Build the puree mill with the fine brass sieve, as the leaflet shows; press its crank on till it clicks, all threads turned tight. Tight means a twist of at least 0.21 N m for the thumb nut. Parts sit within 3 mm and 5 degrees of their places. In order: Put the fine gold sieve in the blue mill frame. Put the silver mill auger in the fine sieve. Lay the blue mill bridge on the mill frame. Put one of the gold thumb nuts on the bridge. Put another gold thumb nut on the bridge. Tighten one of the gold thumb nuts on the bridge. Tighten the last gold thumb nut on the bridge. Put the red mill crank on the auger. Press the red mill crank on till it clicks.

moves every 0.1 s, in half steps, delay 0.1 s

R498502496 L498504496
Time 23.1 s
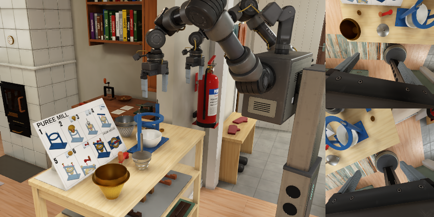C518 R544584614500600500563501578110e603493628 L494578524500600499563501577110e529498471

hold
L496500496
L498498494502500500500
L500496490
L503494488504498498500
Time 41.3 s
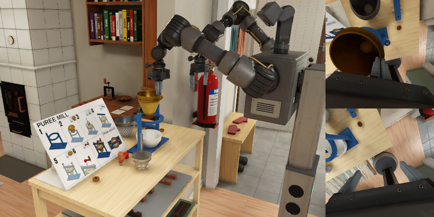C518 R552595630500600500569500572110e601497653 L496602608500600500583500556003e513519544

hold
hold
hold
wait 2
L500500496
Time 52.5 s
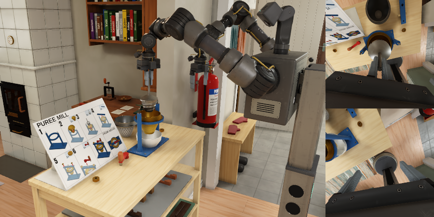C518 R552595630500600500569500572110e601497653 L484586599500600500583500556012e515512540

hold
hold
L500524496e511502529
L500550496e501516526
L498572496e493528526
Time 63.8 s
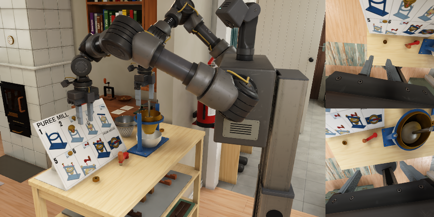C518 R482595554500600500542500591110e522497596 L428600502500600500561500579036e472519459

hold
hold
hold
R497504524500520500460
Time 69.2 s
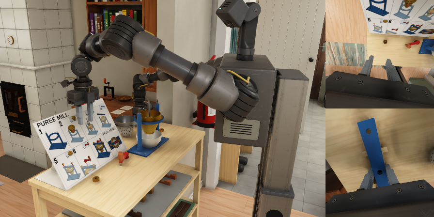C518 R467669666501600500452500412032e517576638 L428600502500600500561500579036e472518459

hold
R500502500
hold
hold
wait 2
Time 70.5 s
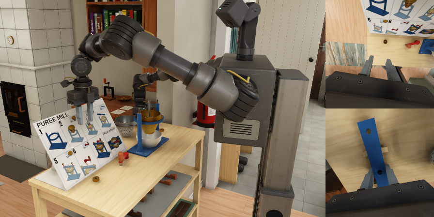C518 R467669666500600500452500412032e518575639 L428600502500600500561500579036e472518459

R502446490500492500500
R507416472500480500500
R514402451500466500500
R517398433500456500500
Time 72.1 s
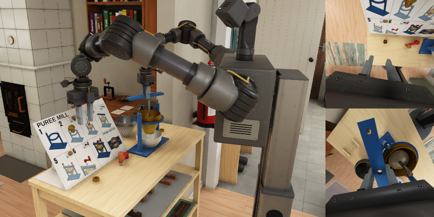C518 R480608617500600500561500421032e533524643 L428600502500600500561500579036e472518459

R525452405500436500500e494452460
R518480429500452500500e491472472
R510506456498470498500e489492483
R505518480498486498500e490502494
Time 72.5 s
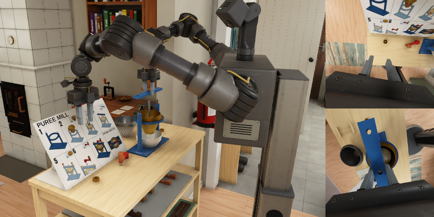C518 R484600601500600501586501449032e532515636 L428600502500600500561500579036e472519459

R502514492e496502498
Re500498498
hold
hold
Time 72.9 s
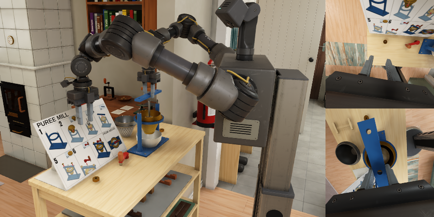C518 R484603599500600500588500453032e531516636 L428600502500600500561500579036e472519459

hold
R500502500
R500508500
R502520498
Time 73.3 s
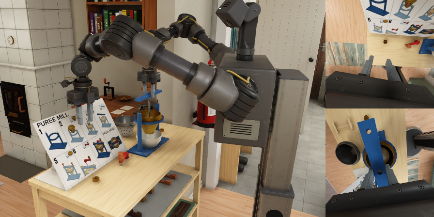C518 R484603599500600500588500452032e531516636 L428600502500600500561500579036e472518459

R502528496
R502534496
R500534498500500502500
R498536500
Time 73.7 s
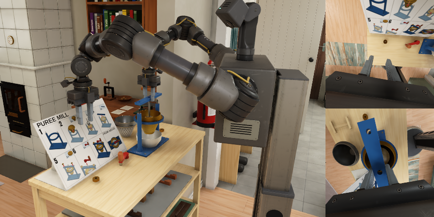C518 R484609599500600500588500452032e529519636 L428600502500600500561500579036e472518459

R498536502
R498536502
R500538500
R500538500
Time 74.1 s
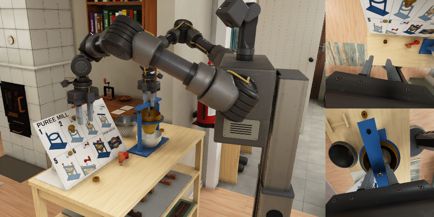C518 R484615599500600500588500452032e527524637 L428600502500600500561500579036e472518459

R500532500
hold
hold
hold
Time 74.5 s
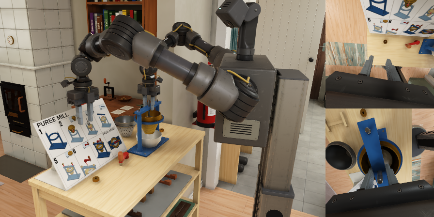C518 R484619599500600500588500452032e525526637 L428600502500600500561500579036e472518459

hold
R500506498500500500514
hold
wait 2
R500502500
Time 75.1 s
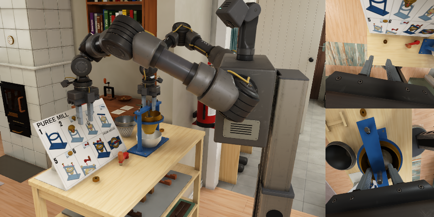C518 R484620599500600500588500452046e525526637 L428600502500600500561500579036e472519459

hold
hold
hold
hold
R500480500
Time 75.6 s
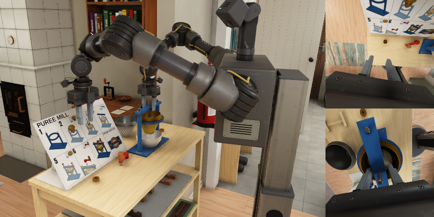C518 R484619599500600500588500452046e525526637 L428600502500600500561500579036e472518459

R500458500
R500430500e524448491
R502420500
R502422500
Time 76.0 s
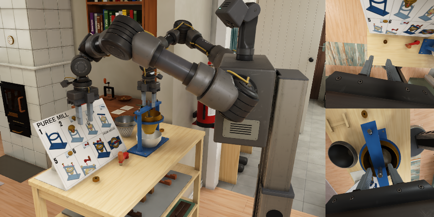C518 R484610599499600500588500452046e529519636 L428600502500600500561500579036e472518459

R502440498
R500466500500500498500
hold
hold
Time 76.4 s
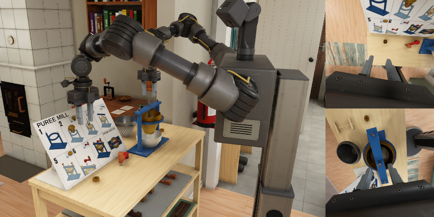C518 R484600599500600500588500452046e531514635 L428600502500600500561500579036e472518459

hold
hold
B500500496
B500500487
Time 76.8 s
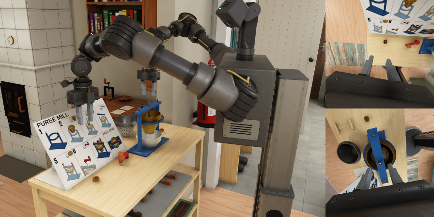C518 R484600599500600500588500452046e532515635 L428600502500600500561500579036e472518459

B500500472
L502502504 B500500457
R504504506 L502500508 B500500444
L504500508 B500500435
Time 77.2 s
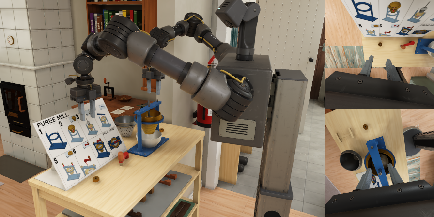C518 R492600607500600500583500445046e540515639 L427600516500600500568500573036e469518467

R506502504 B500500428
B500500424
B500500422
L500502500 B500500425
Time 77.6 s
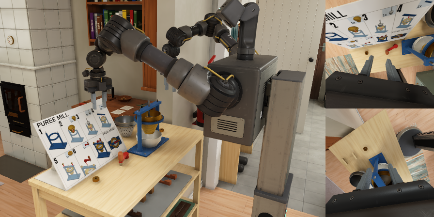C518 R519600628500600500568500427046e575515647 L434600554500600500583500555036e463518499

L500502500 B500500430
B500500438
R498502498 B500500449
B500500462
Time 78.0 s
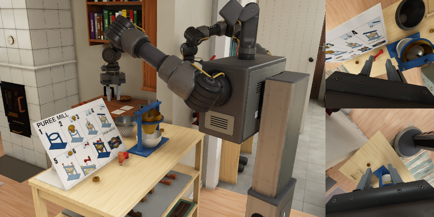C518 R539600638500600500555500417046e595515648 L444600580500600500591500541036e462519518

L498502494 B500500476
R496500496 L496502494
R494502496 L494502494
hold
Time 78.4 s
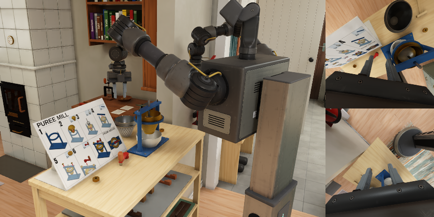C518 R547600641500600500550500414046e606515647 L448600587500600500593500535036e463518527

hold
L502502500
hold
hold
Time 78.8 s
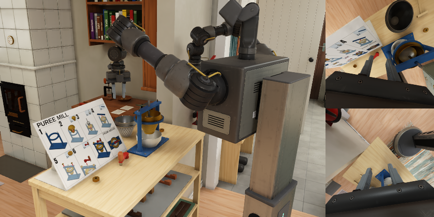C518 R546600640500600500550500414046e605515647 L448600587500600500593500536036e463518527

hold
hold
R484520501 L495516480500498500510
R468540506500498500500 L492532458
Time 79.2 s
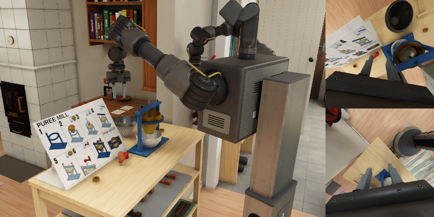C518 R545601641500600500550500414046e605515647 L447601586500600500593500536036e462519526

R445566509 L485550431500496500500
R431578509500496500500 L478560415500494500500
R425586510 L475566405500492498500
R425586510500496500500 L477568405500494498500e450524415
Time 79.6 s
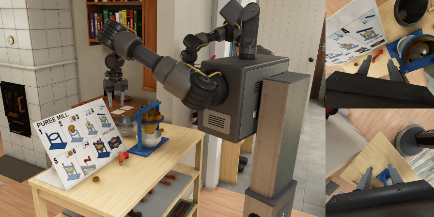C518 R534614642501600500552499415046e592524648 L444611572500600500592500539046e452523513

R427586512502496502500 L483566407500494500500e456528418
R427588512502496502500 L485564407500494500500e454542416
R427590512502496502500 L483564405500494500500e456550412
R425588512500496500500 L477566405500494500500
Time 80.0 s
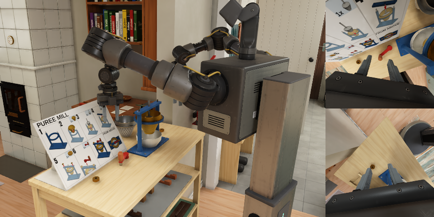C518 R520630645500600500554500416046e576536645 L441623554500600500590500543046e443531497

R423588512500496500500 L477568405500494500500
R425586512500496502500 L479568405500492500500
R433582511 L481566405500492500500e478556413
R445576511502498502500e444574463 L481566405500494500500
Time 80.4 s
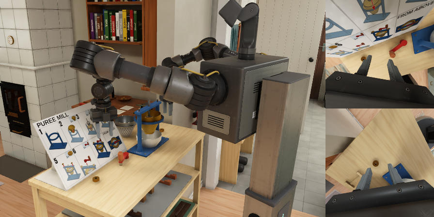C518 R507646647501600499556499417046e562550638 L436635536500600500588500547046e438540481

R464562506 L481564407500494500500
R482550503 L481566407500494500500e496554416
R494530504 L482564413500494500500e500554420
R498516502 L486560425500494500500e503548434
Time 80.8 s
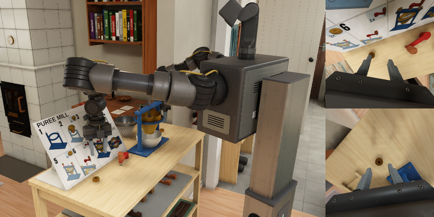C518 R502656648500600500556500417046e556559634 L432647519500600500586500550046e437551465

R500506500 L490552451e504538460
L495544474e501534476
L498530492e500526492
L498516498
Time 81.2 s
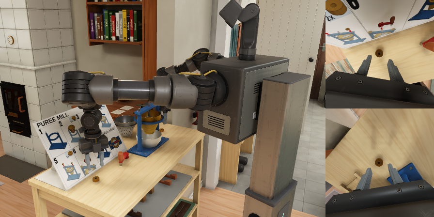C518 R501656648500600500556500417046e556559634 L431655512500600501586500552046e437558459

L500508500
hold
hold
hold
hold
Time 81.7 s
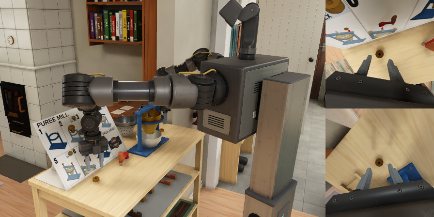C518 R501656648500600500556500417046e556560634 L431656512500600501586500552046e437559459

hold
L502502502
L504502504
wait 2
L500502500
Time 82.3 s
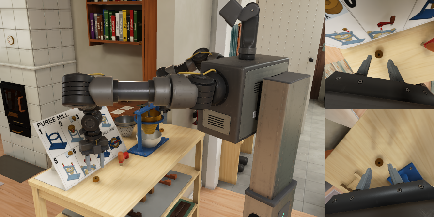C518 R502656648500600500556500417046e556560634 L431656512500600500586500552046e437559459

hold
R500504500500498500497 L500504500500500500497
R500520502 L500520498
R498540502 L500540496498500500500
R498554502e494546492 L498552496
R496556500e494548490 L498554498
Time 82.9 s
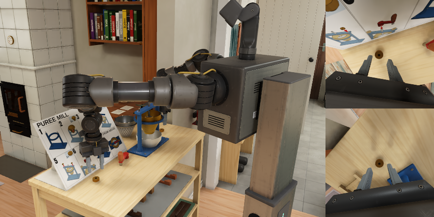C518 R502660648500600500557500418043e555565633 L431661512500600500586500552043e437561461

R498550500e496540490 L500550498
R500544500e494530490 L500542498
R500528500 L500528498
hold
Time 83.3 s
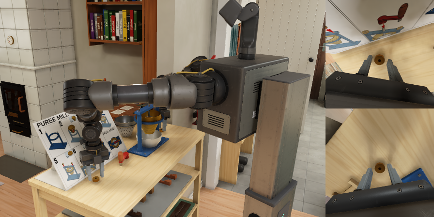C518 R501669648500600500557500418043e554572631 L431669512500600499586500552043e436565463

hold
R500502500500500500460 L502502500500500500460
R500502500500500500460 L502502500500500500460
R500502500500500500460 L500502500500500500460
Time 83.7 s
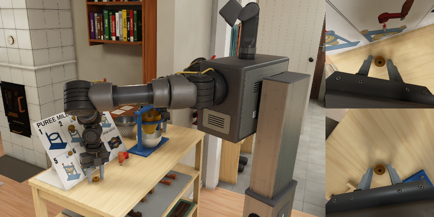C518 R501670648500600500557500418037e554572630 L431670512500600500586500552043e436566463

R500504500500500500470 L500502500
L500502500500500500490
L502502500500500500490
L500502500500500500490
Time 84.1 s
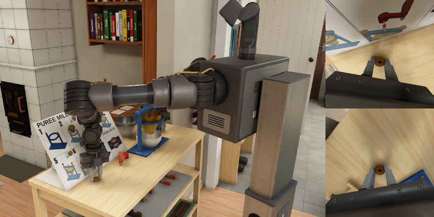C518 R501670648500600500557500418027e554572630 L431670512500600500586500552027e436566463

L500502500500500500490
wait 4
R500476500500498500500 L504478504
R500444496500494500500 L507452512
R496406490500486500500 L520428535
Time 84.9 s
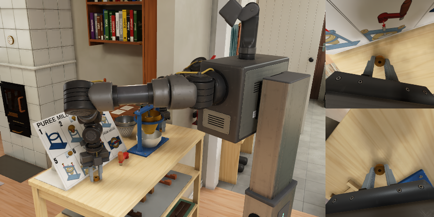C518 R501666648500600500558500419027e554569632 L431666512500600500586500552027e436564462

R499390478498476500500 L535422552
R495380472498468500500 L545422570e495452552
R495382470500464500500 L546426574e497450560
R492384468500460500500 L546428578e499450564
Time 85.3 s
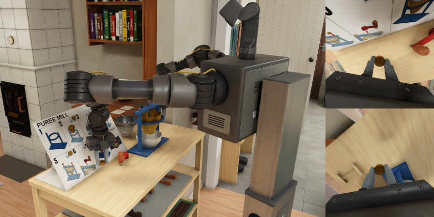C518 R500647644500600500570500429027e556556634 L438653522500600500586500552027e436558467

R492382464500458500500 L548428576e503452566
R492382460498454500500 L548428576e507450570
R494386458500452498500 L548428574e514440577
R492388454500448500500 L548428576e520428577
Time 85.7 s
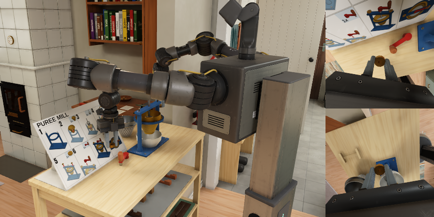C518 R498622636500600500589500455027e558534630 L448638538500600500586500552027e437547483

R488392449500444500500 L548428576e524430573
R487406435498428500500 L548428576e529436571
R486428427500418498500 L548428576e537428572
R487470437500430500500 L548428576e543426570
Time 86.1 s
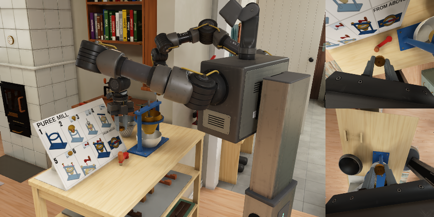C518 R496603625500600500600500498027e558519621 L457624553500600499586500552027e442534498

R492502460500452500500 L548428576e545434566
R497518484498476500500 L548428578e545446564
R498514496 L548430578e547452562
L548434578e557444563
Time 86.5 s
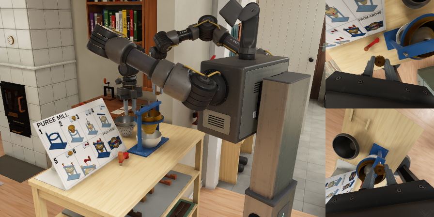C518 R495604619500600500598500520027e557518618 L464611565500600500586500552027e449526507

L545446570e561444557
L533472552e546464544
L522502531e523490529
L509516514
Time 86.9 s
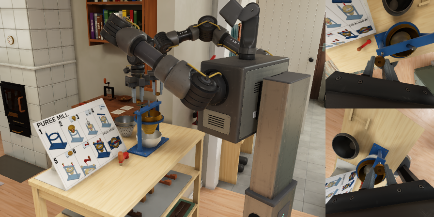C518 R495604619500600500598500520027e557518618 L473603578500600499586501552027e459517520

L502514506
hold
hold
hold
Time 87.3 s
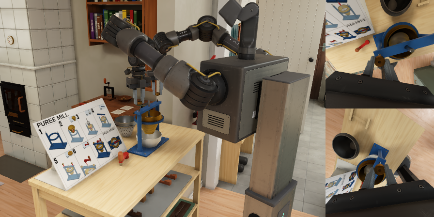C518 R494604619500600500598500520027e557518618 L473605579500600500586500552027e459518521

hold
hold
R502512500 L498514500
R502524498 L500524498
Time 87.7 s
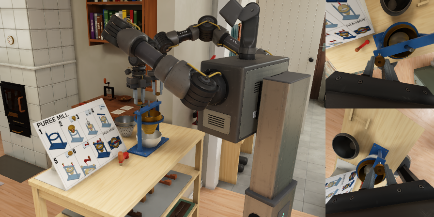C518 R495605619500600500598500520027e557518618 L473605579500600500586500552027e459518521

R502532498502500500500 L502532498
R502530498 L502530500
R502530500 L500530500
R502528500 L500528500
